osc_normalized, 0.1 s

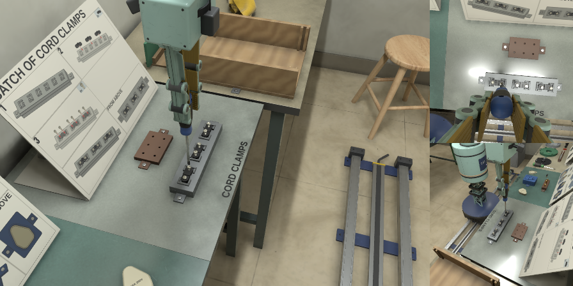R 622 -527 222, 0 0 -100, -5 -100 0, 32. Camera 394 28 726, 21 -67 -71, -96 -29 0

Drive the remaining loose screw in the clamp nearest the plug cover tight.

[0.000, -0.002, 0.001, 0.001, -0.001, 0.241, 1.00]
